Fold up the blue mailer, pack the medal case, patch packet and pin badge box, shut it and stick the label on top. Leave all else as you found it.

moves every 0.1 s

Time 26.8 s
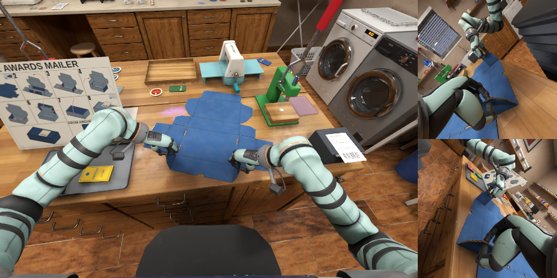C554 R525623306488599507414486550000t514524589i517538588m505536558e599616249 L469623318514599501402514490000t515470590i519458591m505463561e394599264 E499549

Ri499502503 L500499499
Rt500502500i500498500m500500502 Lt501491496m500500497
Rt501507498i501495497m500500498 Li501509494m500500497
Rt501509497i502494496
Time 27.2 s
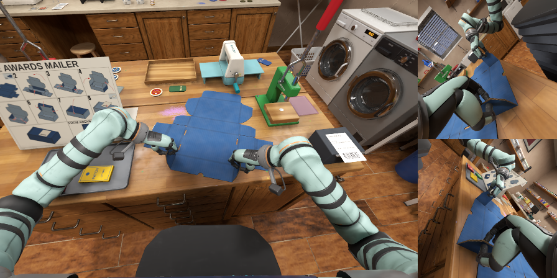C554 R525623306488599507414486550000t514526590i517539590m505536560e599616250 L469623318514599501402514490000t513470590i516458592m505463557e394599264 E499549

Ri502493495m500500497 Lm500500497
R502499500500499499500t501508496i502491494m500500497 L501499498500499500500
R506499502500496499500 L504499494500496500500
R509499504500494500500t501508496m500500497 L507499491500493500500m500500498
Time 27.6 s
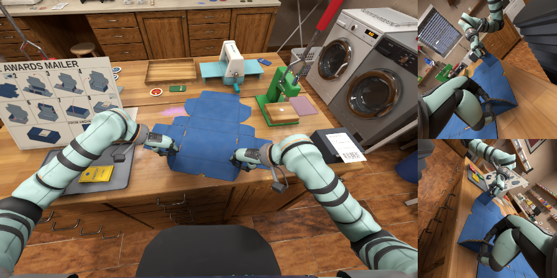C554 R527623306488599507412486546000t514526590i517539590m505536557e600615250 L470623317514599501402514486000t513470590i516458592m505463555e394600263 E499549

R510499504500493500500 L508499490501493500500
R510499504500493500500 L509500490501493500500
R510499505500494500500m500500498 L509500491500493500500t504491495m500499499
R510499506500494500500 L508499491500493500500
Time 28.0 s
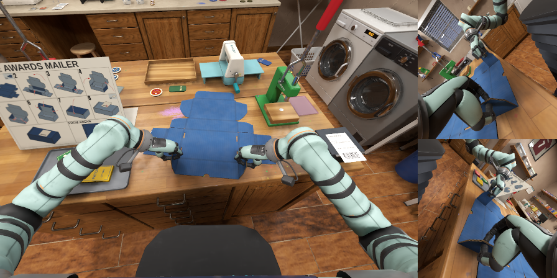C554 R531623309487599505408486537000t514526590i517539590m505536554e604612252 L473623313514599504404514476000t513470590i516458592m505463553e394602260 E499549

R509499506500493500500 L508500492500493500500
R507499504500495500500m500501499 L507499493500495500500
R504499502500498500500 L504499496500497500500
hold
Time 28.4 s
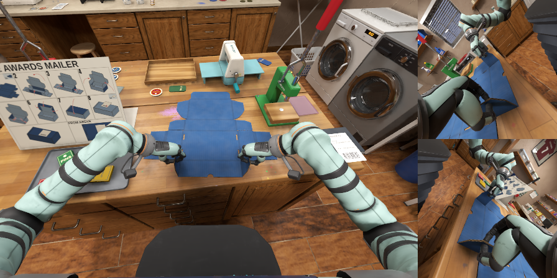C554 R533623311487599504406486531000t514526590i517539590m505537553e606610254 L476623311513599504406514469000t513470590i516458592m505462553e395603259 E499549

hold
R500498499t502507497i502493495 L500498499t504492496i502508495
R500497499t501503499i501497498 L500497499t502497499i501503498
R500496499t500499500i500501500 L500496499t500501500i500499500
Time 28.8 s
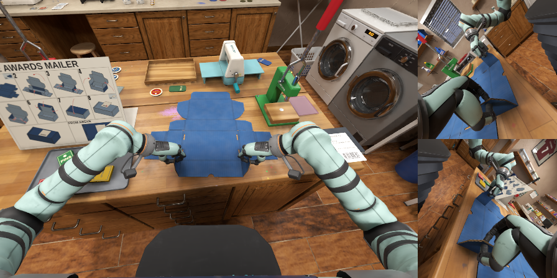C554 R533622311487599504406486531000t514526591i517539591m505537553e606610254 L476622311513599504406514469000t513470590i516458592m505462553e395603259 E499549

R500495499 L500495499
R500491498t500498500i500502501 L500491499t500502500i500498500
R500486498t500497500i500502501 L500486499t500503500i500497500
R500483499t500495500i499505501e502494509 L500483499t500505500i499495500
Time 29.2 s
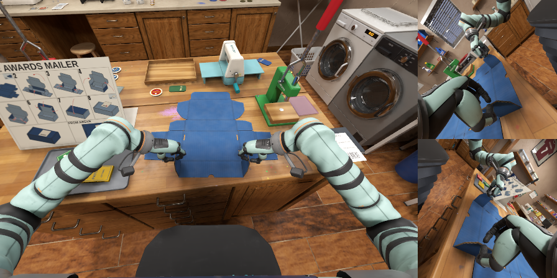C554 R533618311487599504406486531003t514524591i517541591m505537553e608608256 L476618311513599504406514469001t513472590i516455592m505462553e394601260 E499549

R502484502t500491501i498515500m500499504 L498483502t500509501i498487500m500501504
R512488515t499488500i497519500m500500505 L488488515t500513501i498483500m500500505
R523492530t499485504i498520500m500501506 L478493530t499515502i497481499m500500505e497491508
R525496538i498516500m500500505 L475496538m500500505e501493510
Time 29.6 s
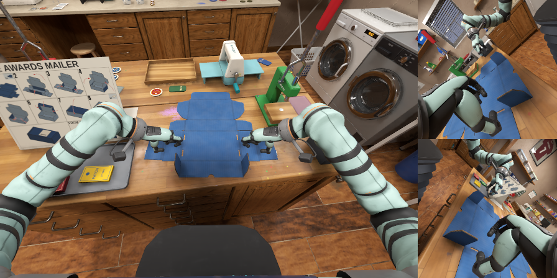C554 R540614320487599504406486531027t513510593i514562592m505537559e610604261 L469614320514599504406514470025t513487592i513436592m505463558e392597264 E499549

R521500540t500494502m500500504 L478500540t499506499m500500504e505495513
R513506541501500501500t500500498 L486506540501499499500i500497500m500501504
R505512542502501502500t499503497m500500502e479504520 L494512541501499498500
R501515542502502502500t499504497e475505521 L498515542502498498500t501500499m500500501
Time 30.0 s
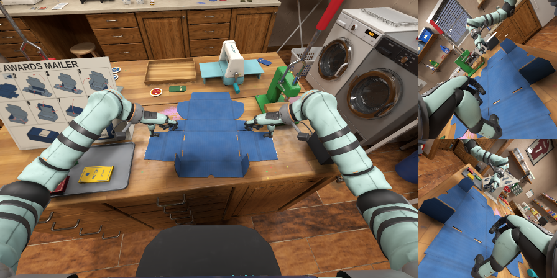C554 R545618339484599505407483531032t512508592i513569592m505537562e605602269 L464618339516599504406517469030t512490591i513432591m505464562e397596271 E499549

R500516542502502502500t500502498e475501523 L499516542502498498500t501500500
R500516542e474498525 L499516542502498498500
R500516541502501501500 L499517541502498499500
R500523534502501501500 L500523533502498499500
